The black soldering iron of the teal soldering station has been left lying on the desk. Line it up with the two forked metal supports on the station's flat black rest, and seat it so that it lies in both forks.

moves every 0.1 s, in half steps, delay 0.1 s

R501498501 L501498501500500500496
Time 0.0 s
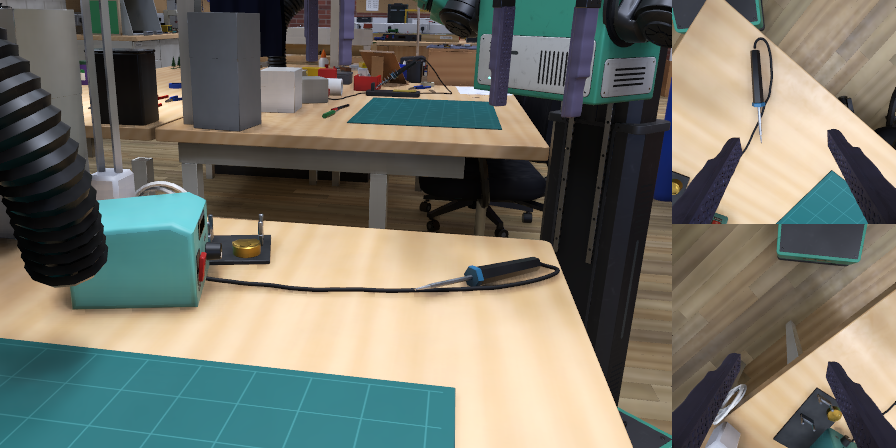C518 R497518506500600500556500417080e506470577 L549522414500600500556500417080e622474427

L501510507
L501528518499500501481
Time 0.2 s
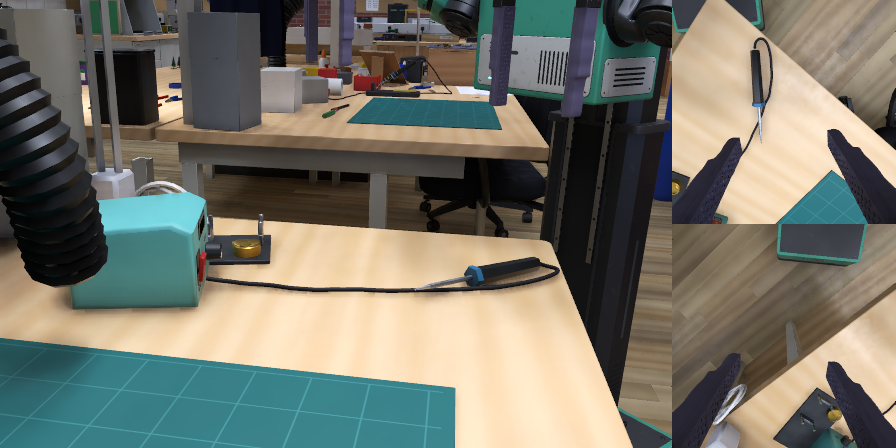C518 R497518506500600500556500417080e506470577 L549522414500600500556500417076e622474427

L499550528496502507500
L499568537493504510485
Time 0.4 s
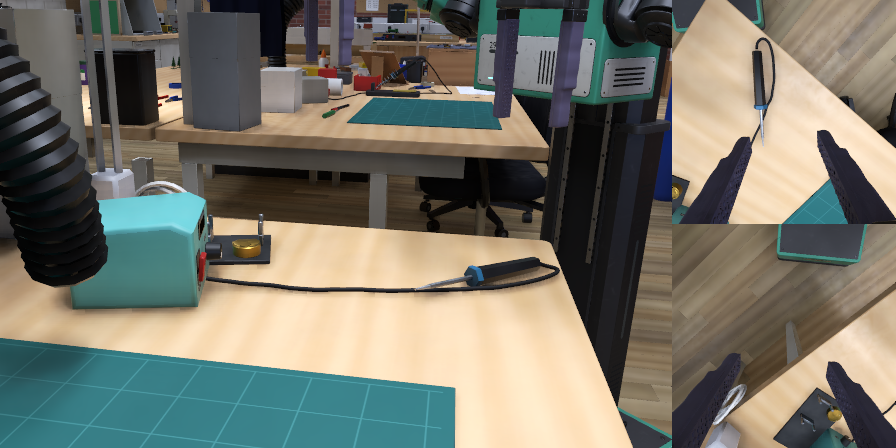C518 R497518506500600500556500417080e506470576 L549527416499600499556500417061e623475426

L499578540493506513500
L499582540491506514486
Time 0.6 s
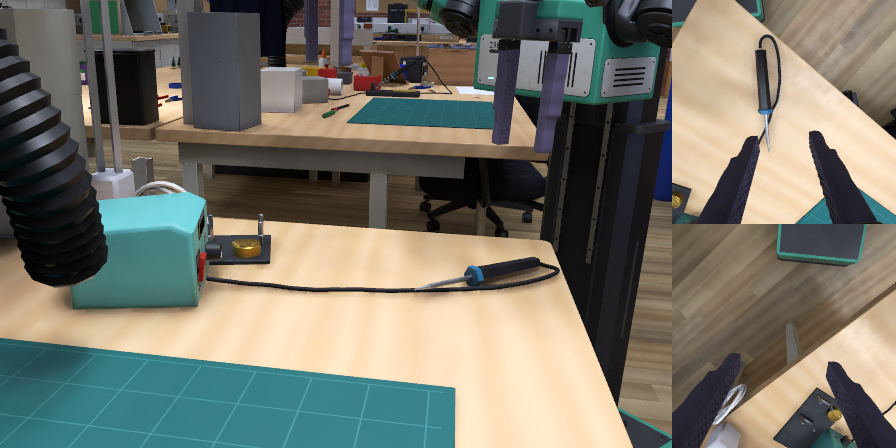C518 R497518506500600500556500417080e506470576 L549535420495600496555499416046e626478426

L501582538491504514500
L501580535494504514500e521526499
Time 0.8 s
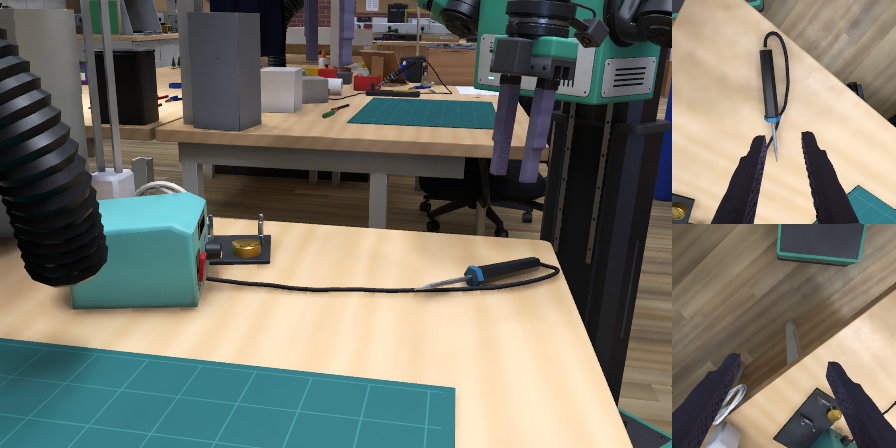C518 R497518506500600500556500417080e506470576 L548544424490599493553499415032e629482425

L504566527496504510500
L507548516497504506500
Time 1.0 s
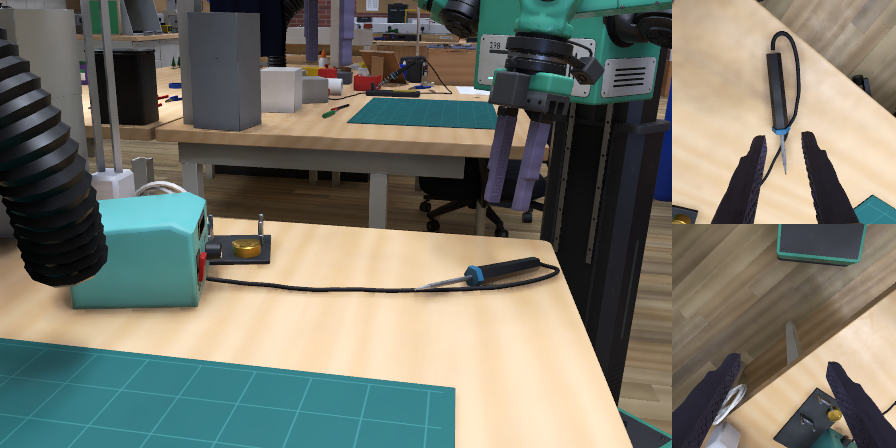C518 R497518506500600500556500417080e506470576 L549553428485599491552500414032e631485425

L506528509
L503510503500500503497
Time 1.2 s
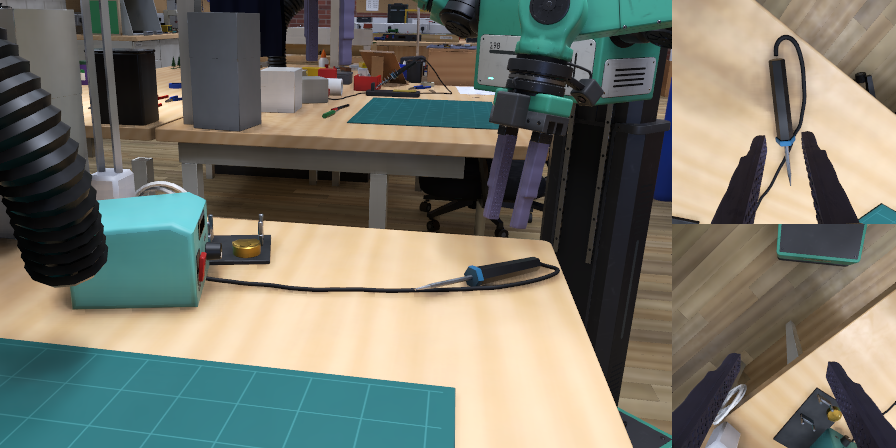C518 R497518506500600500556500417080e506470576 L549557429484598490551500414032e632487425

L501500501500500500497
L501496501500500500500
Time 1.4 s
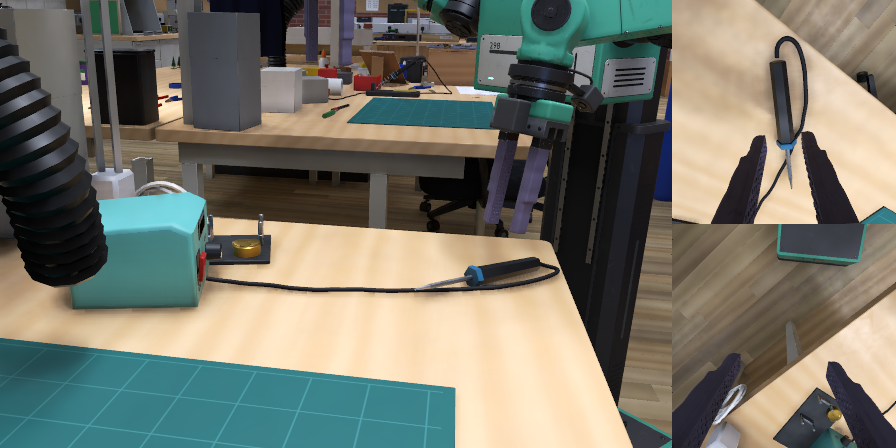C518 R497518506500600500556500417080e506470576 L549558429483598490551500414032e632488425

hold
hold
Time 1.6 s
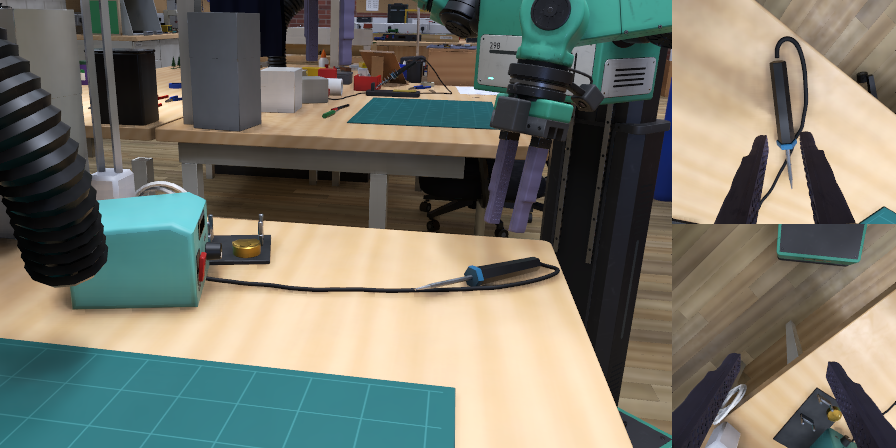C518 R497518506500600500556500417080e506470576 L549558429483598490551500414029e632488425

hold
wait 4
L504512501497500506500
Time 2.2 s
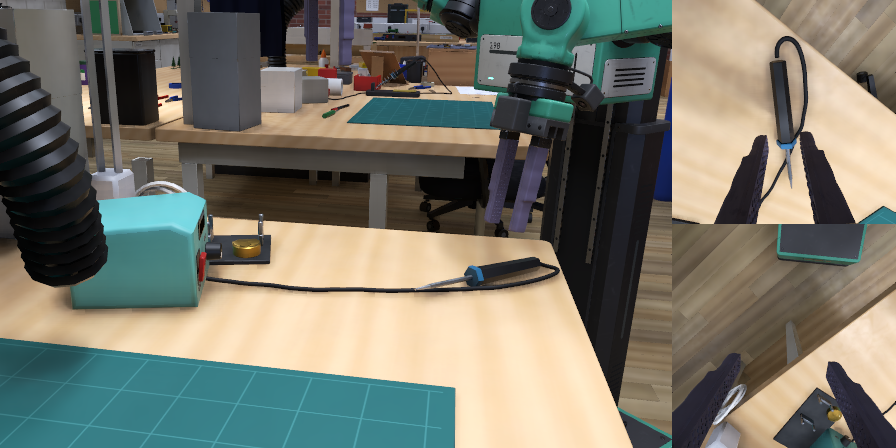C518 R497518506500600500556500417080e506470576 L549558429483598490551500414029e632488425

L506528503494500508500
L506540503491498514500
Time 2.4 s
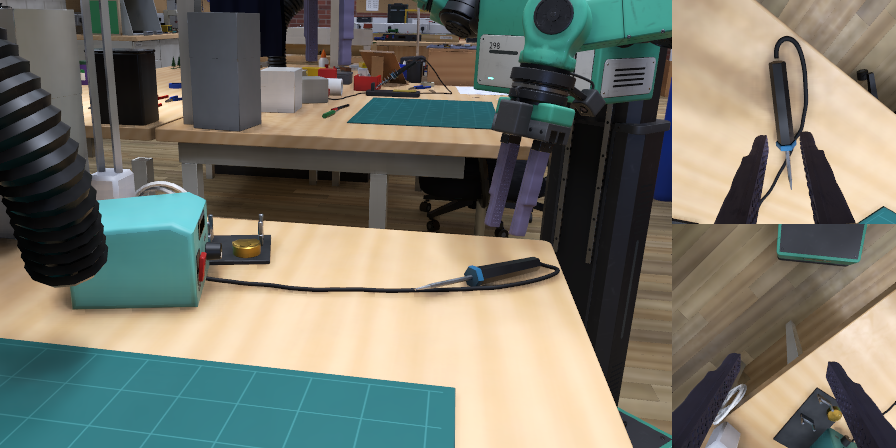C518 R497518506500600500556500417080e506470576 L549560429481598489551500414029e633489425

L506544503488498520500
L508540506491500517500e528534506
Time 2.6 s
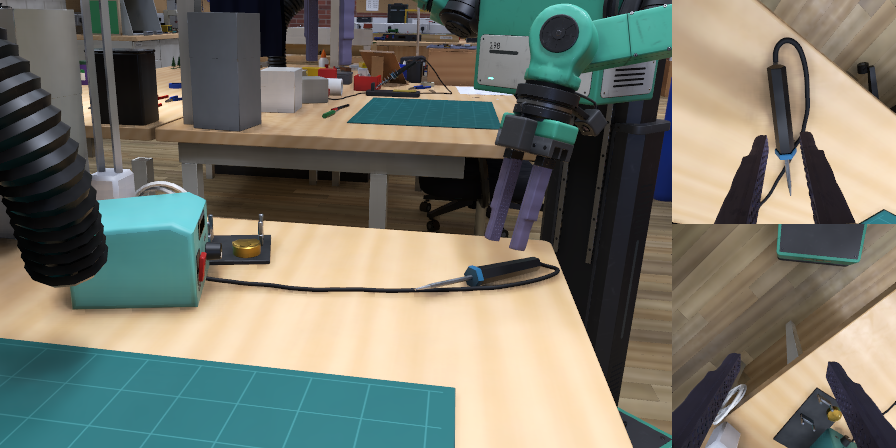C518 R497518506500600500556500417080e506470576 L550565429476596485551500414029e636491425

Re499502499 L507534507494500511500e518528505
L506528506e506516503
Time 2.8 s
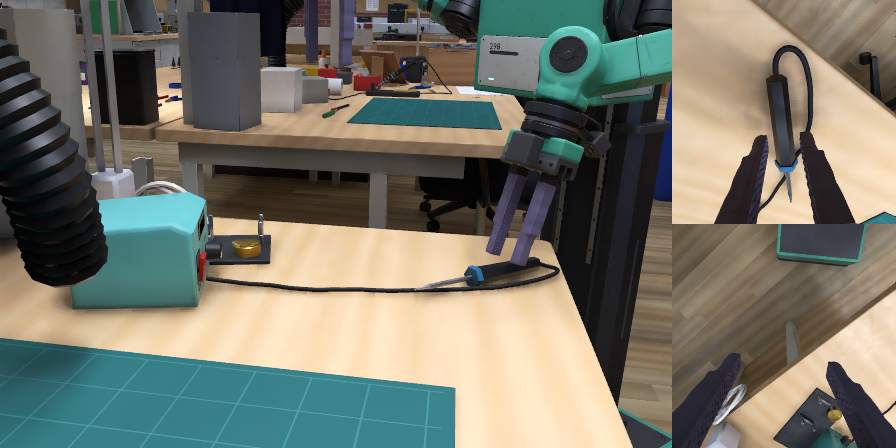C518 R497518506500600500556500417080e506470576 L551569430471594482551500414029e639495426

L506524503e499510501
L504514501
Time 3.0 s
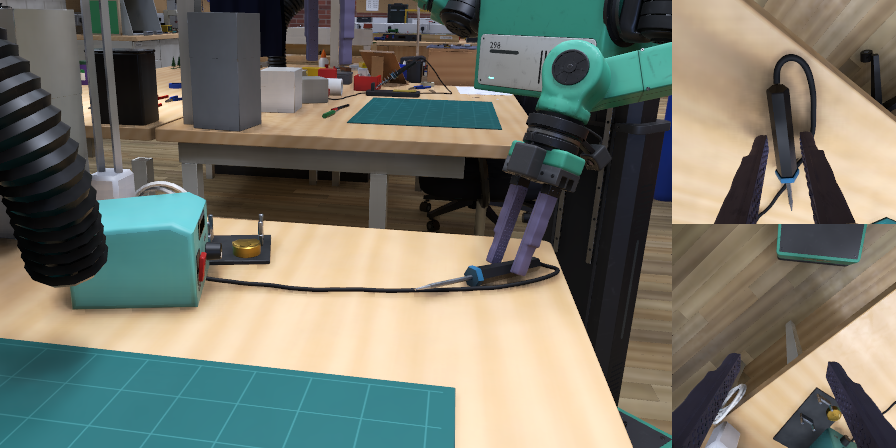C518 R497517506500600500556500417080e506470576 L551572430470593482552500414029e640497427

hold
hold
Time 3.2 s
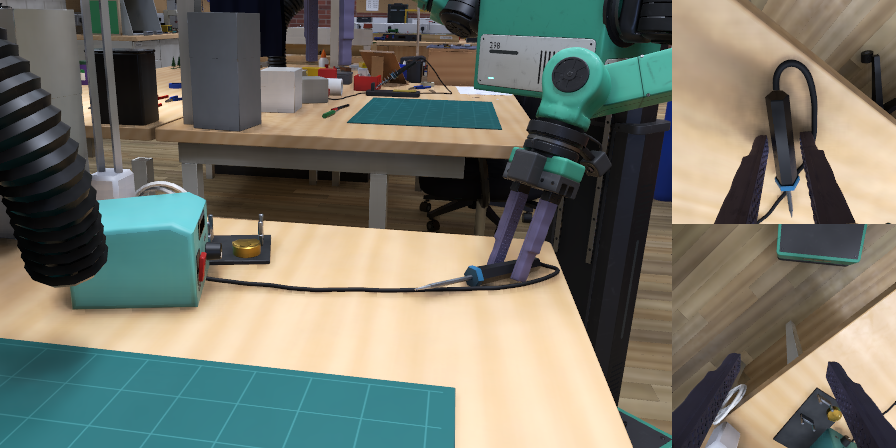C518 R497518506500600500556500417080e506470576 L551573430469593482552500414029e640497427

L501498501500500500471
hold
hold
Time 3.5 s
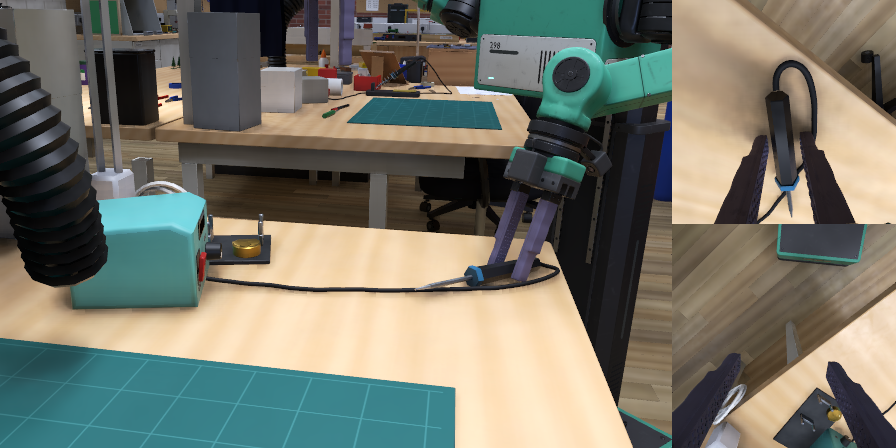C518 R497518506500600500556500417080e506470576 L551573430469593482552500414029e640497427

hold
hold
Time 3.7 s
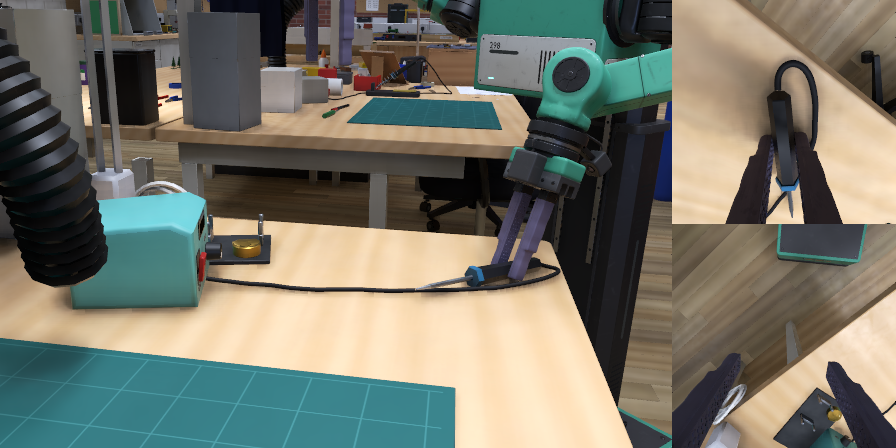C518 R497518506500600500556500417080e506470576 L551573430470593482552500414019e640497427

hold
L493476498
L480454494500502500500
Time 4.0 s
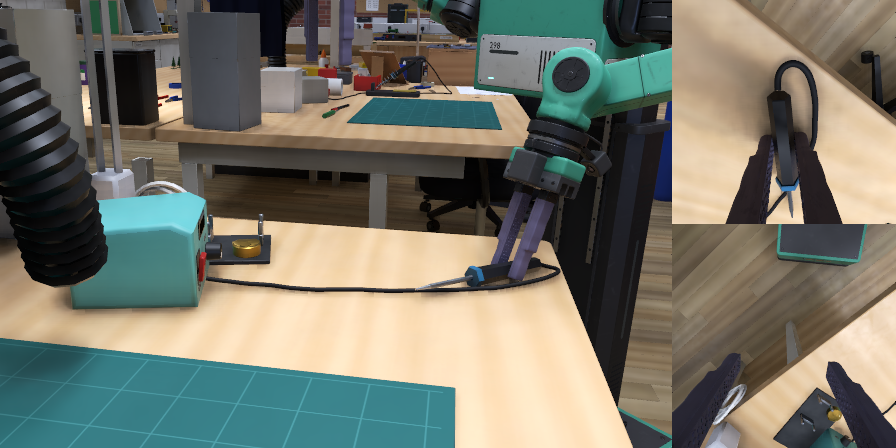C518 R497518506500600500556500417080e506470576 L551573430470594482552500414019e640497427

L462438495500510500500
L443432499500518500500
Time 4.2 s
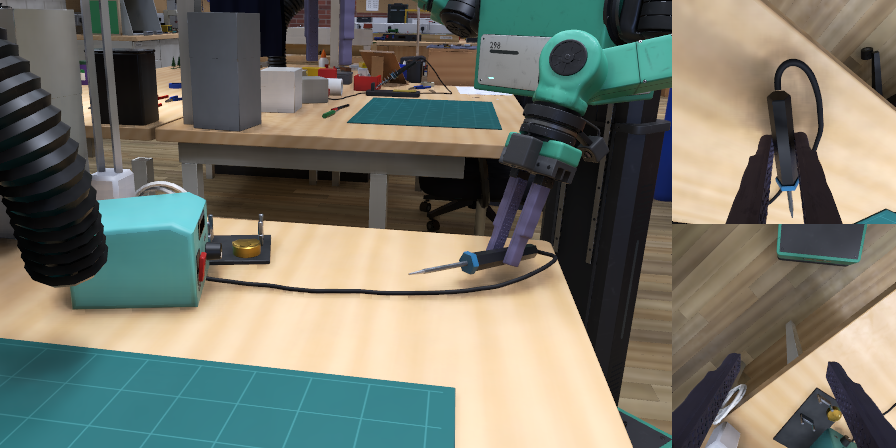C518 R497518506500600500556500417080e506470576 L548567429469594482550500414019e639496426

L428444511499528499500
L416462523499534499500
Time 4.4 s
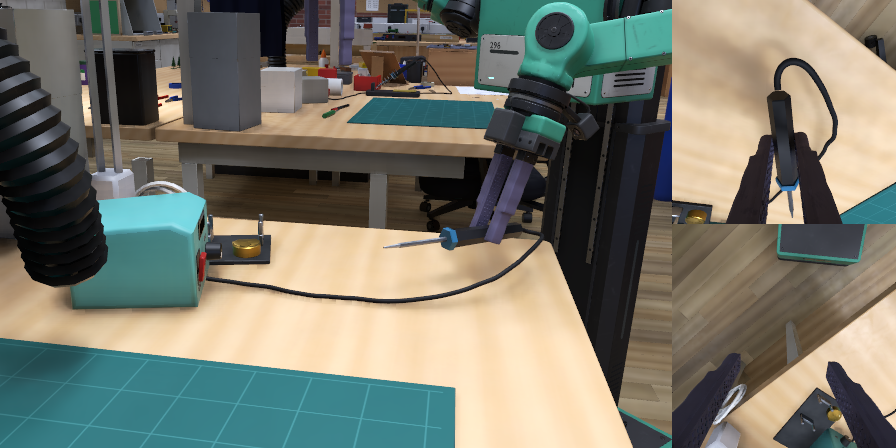C518 R497518506500600500556500417080e506470576 L541560429468594485543500410019e635494425

L410480531500532500500
L405492536501528501500
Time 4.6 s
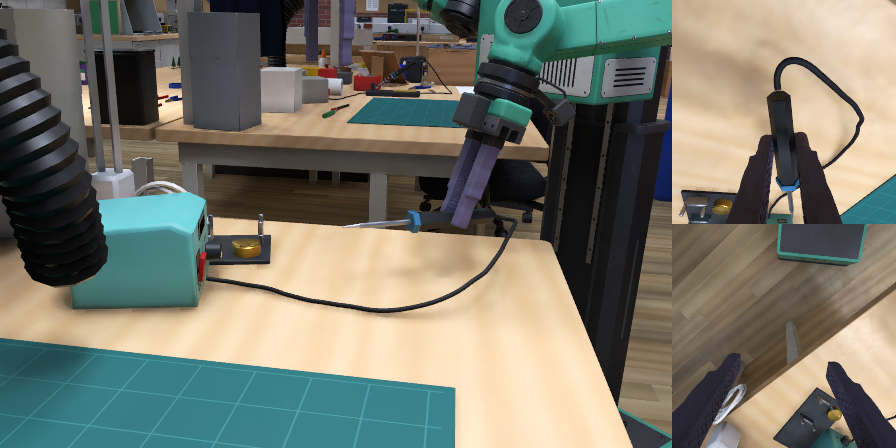C518 R497518506500600500556500417080e506470576 L532557432468594489531499405019e626491423

L403498538500524503500e402484508
L403498538499520501500
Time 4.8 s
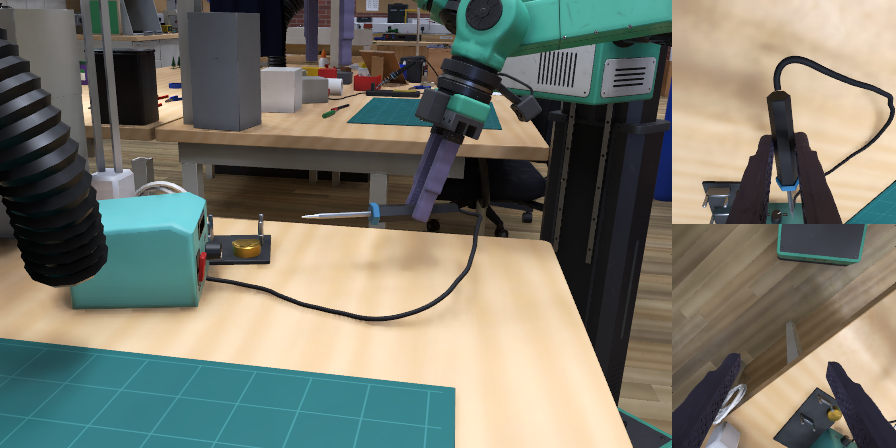C518 R497518506500600500556500417080e506470576 L521557436467594493521500402019e616490423

L405496536499516501500
L406498538500512503500
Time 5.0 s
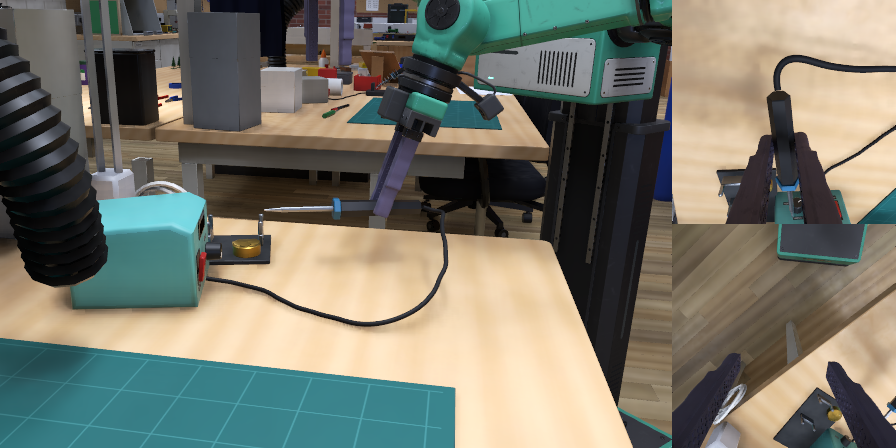C518 R497518506500600500556500417080e506470576 L510557440467594495514500401019e605488425

L405498536500508503500
L403498535
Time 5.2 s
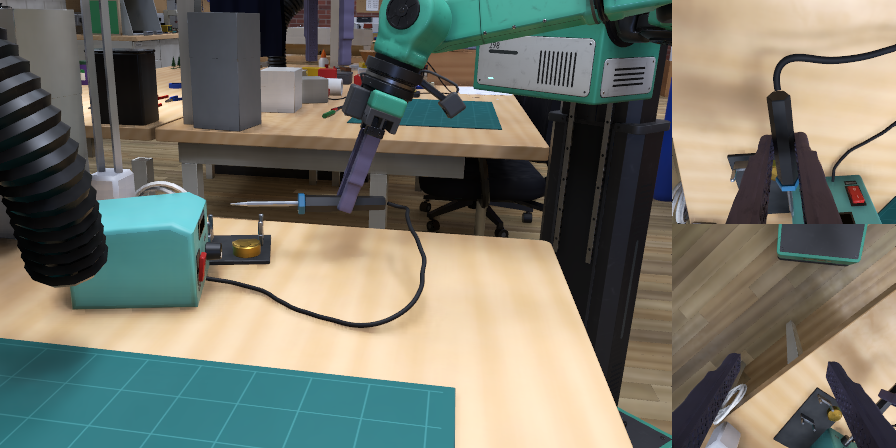C518 R497518506500600500556500417080e506470576 L500557444467594497510500400019e594488428

L405500534499502501500e410508562
L406500532
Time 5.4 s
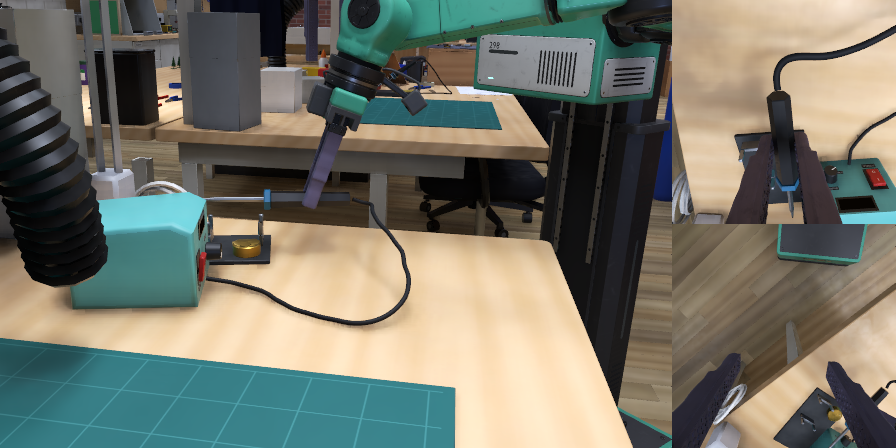C518 R497518506500600500556500417080e506470577 L489557448467594498509500400019e584489434

L408500531
L416506528
